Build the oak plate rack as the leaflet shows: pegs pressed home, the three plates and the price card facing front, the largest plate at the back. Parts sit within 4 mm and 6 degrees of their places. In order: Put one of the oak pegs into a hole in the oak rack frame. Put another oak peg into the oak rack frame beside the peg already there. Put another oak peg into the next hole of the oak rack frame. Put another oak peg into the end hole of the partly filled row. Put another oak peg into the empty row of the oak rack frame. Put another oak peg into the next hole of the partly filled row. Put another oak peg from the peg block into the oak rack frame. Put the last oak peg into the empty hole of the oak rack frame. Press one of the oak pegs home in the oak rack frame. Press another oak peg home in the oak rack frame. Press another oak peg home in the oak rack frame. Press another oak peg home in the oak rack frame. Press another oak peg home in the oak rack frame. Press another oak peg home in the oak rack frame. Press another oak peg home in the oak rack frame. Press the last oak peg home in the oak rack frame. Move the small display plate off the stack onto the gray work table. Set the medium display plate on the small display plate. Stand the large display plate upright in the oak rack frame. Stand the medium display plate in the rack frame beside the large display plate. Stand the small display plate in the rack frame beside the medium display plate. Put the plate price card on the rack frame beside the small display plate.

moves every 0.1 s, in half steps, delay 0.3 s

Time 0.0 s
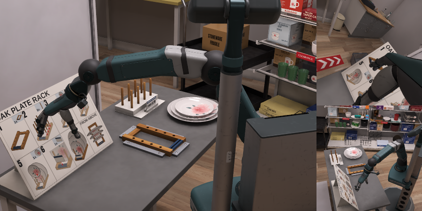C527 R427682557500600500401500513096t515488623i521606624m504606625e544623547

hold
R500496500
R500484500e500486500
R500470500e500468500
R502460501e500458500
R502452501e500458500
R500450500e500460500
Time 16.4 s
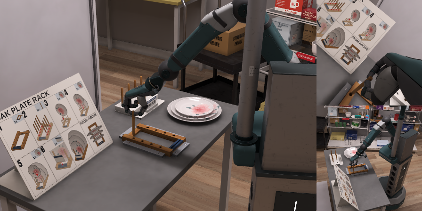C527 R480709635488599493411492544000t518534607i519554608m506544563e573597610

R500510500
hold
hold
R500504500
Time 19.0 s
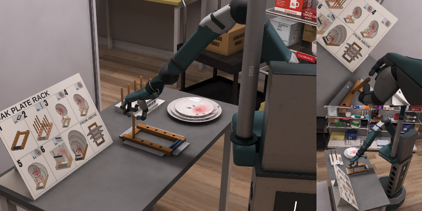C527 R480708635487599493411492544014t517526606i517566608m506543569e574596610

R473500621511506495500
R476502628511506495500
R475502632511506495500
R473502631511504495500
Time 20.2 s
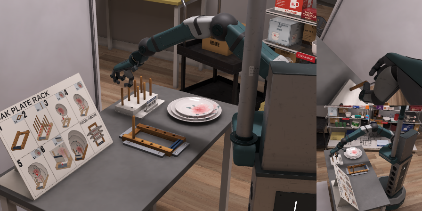C527 R465707702497599511414492550011t518528606i517566607m506543574e560624638

hold
R500514500t500504500i501495500
R500526500
R500528500
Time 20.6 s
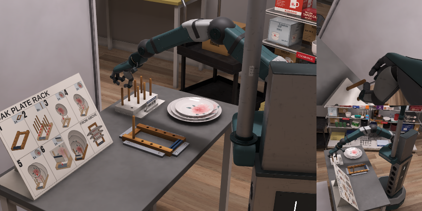C527 R465708703497599511414492550011t518528606i517566607m506543574e560624638

R500522500t500503500i500495500
R500512500i500495500
R500504500
R500502500t500502500i501495500
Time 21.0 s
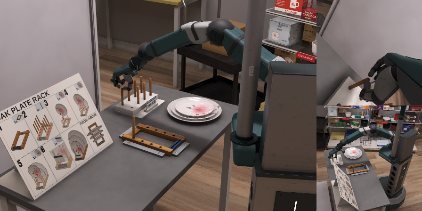C527 R465713703497599511414492550005t518532606i518561608m506543574e559627639

Rt500503500i501495500
Rt500499500i500499500
R501494498t500501499i500499499m500500499
R501476498t500503498i500497497m500500497
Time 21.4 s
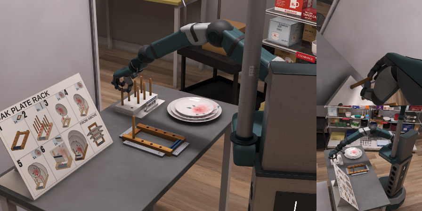C527 R465714703497599511414492550001t518534606i519556608m506543574e558627639

R501454498t501505497i501496497
R505440489500498500500m500500497
R509436472t501505498i501495498m500500497
R521458435500494500500m500500497
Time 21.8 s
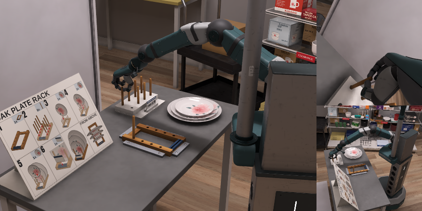C527 R465710703497599511414492550000t518534606i519556607m507543572e559625638

R532484397500490500500m500500497
R539496379500486500500t500505498i501494498m500500497
R540498373500486500500
R539500372498484499500m500500497
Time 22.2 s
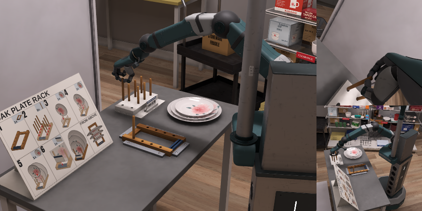C527 R468700693496599512412491547000t518535606i519555607m507543569e565611630

R540500371499484497500
R540500371498482499500
R539502372498482499500m500501498
R536502377498482499500
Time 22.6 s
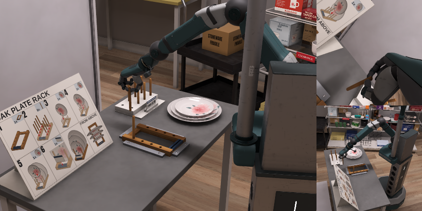C527 R477700666495599512407491536000t518535606i519555608m507543565e574599618

R531504391498482499500
R522512419498486499500
R514520447498492499500
R504516472498496499500
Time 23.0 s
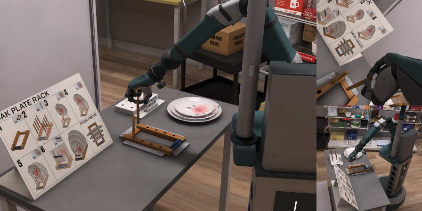C527 R486700640493599511403491523000t518535606i519555608m507544563e582592608

hold
hold
hold
hold
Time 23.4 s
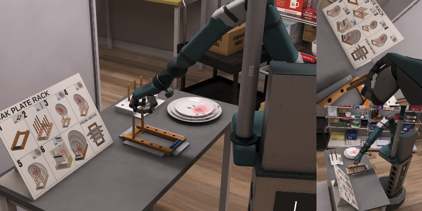C527 R489703630493599510402492518000t518535606i519555608m507544563e582591606

hold
R499518502
R499536502
R497534501
R500524500
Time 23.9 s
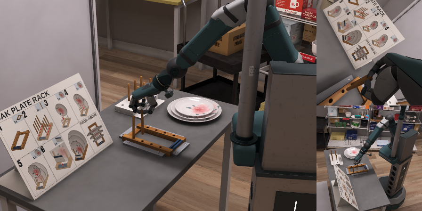C527 R488703630493599510402492518000t518535606i519555608m507544563e581592606

R500516500
R500514500
R500514500
R502516501
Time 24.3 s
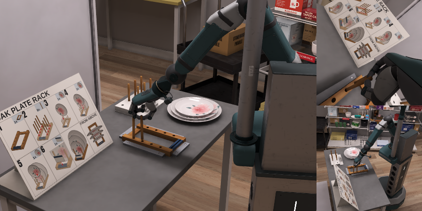C527 R488710630494599510402492518000t518535606i519555608m507544563e577594607

R502512501
hold
R500502500
hold
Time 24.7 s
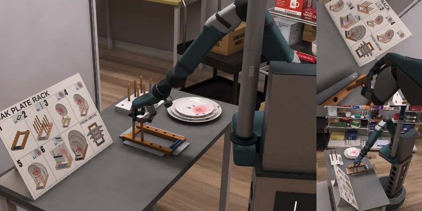C527 R488713630493599510402492518000t518535606i519555608m507544563e575595608

Rt501504499i500496498
Rt500501499i500498499
R503500499t500499500i500501500
Rt500497500i500503500
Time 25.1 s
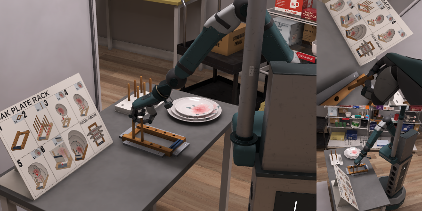C527 R488713630493599510402492518000t517535606i519555608m507544563e575595608

R503496499t500494500i500505500
R502488501t500491500i499511499m500499505
R500476500t500495501i499509500m500500506
R500464500t500499501i499505500m500501507
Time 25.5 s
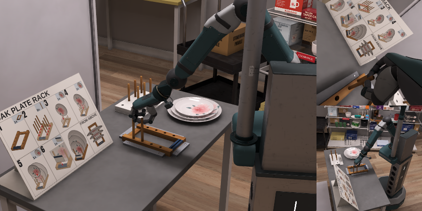C527 R488713630494599510402492518003t518533606i519557608m507544563e575595608

R498456506m500500506
R497464537501506498500m500499505
R496476572503512499500
R492490600504514501500m500500502
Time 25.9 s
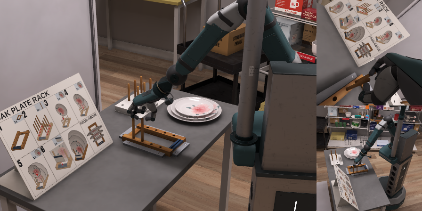C527 R488707631493599510402492518013t518527607i518566608m507544569e580592607

R491500616504516501500
R491502623504518501500
R494502625504516501500
R494502625506514499500
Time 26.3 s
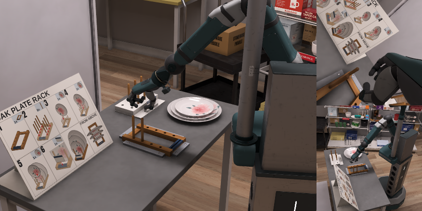C527 R487703647495599512404491526011t518528607i518566608m507543574e578594613

R493504627506514499500
R493504627504514501500
R493502623504512501500
R494504614506510499500
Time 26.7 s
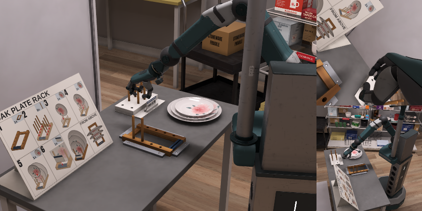C527 R485703674497599516408491537011t518528607i518566608m507544574e574601624

R494508599504508501500
R496516572503506499500
R500522543503504499500
R501516520
